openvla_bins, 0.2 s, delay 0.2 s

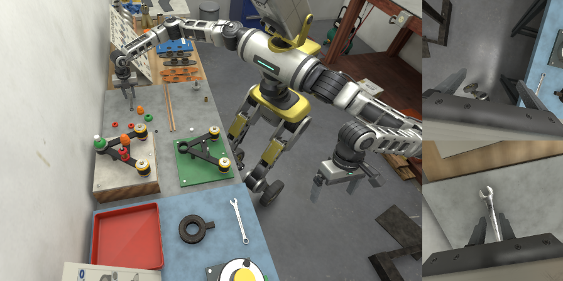R -412 -228 1217, -3 63 78, 96 -19 19, 29. L 353 156 697, 3 80 59, -97 16 -17, 110. Base. Camera 836, 3 -63 -78

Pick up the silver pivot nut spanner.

128 128 128 128 128 128 66 128 128 128 128 128 128 255 128 128 128
